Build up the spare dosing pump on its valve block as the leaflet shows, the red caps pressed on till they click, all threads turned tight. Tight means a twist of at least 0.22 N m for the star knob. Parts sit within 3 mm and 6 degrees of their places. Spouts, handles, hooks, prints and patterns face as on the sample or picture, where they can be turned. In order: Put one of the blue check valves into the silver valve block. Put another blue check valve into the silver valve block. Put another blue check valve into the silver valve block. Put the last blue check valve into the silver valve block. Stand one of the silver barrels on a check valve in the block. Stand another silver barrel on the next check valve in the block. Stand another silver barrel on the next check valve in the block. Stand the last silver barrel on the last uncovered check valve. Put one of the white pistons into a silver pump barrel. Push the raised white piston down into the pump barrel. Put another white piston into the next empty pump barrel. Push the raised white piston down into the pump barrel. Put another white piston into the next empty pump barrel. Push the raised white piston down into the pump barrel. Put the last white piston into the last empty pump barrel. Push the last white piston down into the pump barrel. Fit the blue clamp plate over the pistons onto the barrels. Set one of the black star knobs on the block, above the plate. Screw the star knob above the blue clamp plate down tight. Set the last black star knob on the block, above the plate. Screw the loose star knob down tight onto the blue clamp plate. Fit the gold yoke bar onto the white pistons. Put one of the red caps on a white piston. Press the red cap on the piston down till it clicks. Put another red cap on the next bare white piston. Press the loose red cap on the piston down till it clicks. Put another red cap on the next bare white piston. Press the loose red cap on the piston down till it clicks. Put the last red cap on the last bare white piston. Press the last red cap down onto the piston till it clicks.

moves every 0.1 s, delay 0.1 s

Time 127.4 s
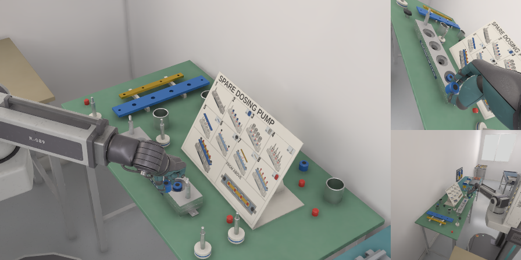C539 R480776536500600500535500594022t515527622i524565623m506564623r492529564l483531557e450724514

R496504554501483501500t502522492i498489497m499488495
R499507550501484501500t502525491i498487497m499487495
R501510544501486500500t502526490i498486496m500486494
R500514533501488500500m500486494
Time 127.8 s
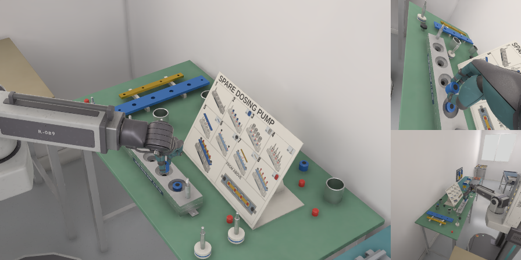C539 R478778560499600500509500600022t515527622i524565623m506564623r492529564l483531557e455726535

R498518522500490500500t502525490m500487494
R497516511t502524491i498487497m499487495
R499512504501498500500
R500507501
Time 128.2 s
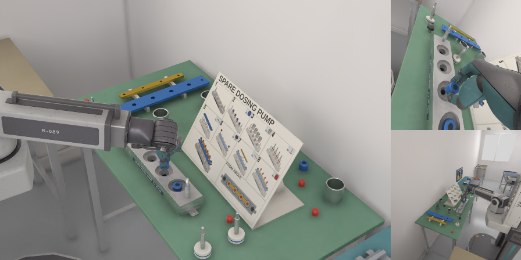C539 R477785566499600500499500600022t515527622i525564623m506563623r492529564l483531557e457731540

Rt502521492i497489497m500489495
Rt502519494i498490498m500490496
Rt501517495i498491498m500491497
Rt501516495i498491498m500492497
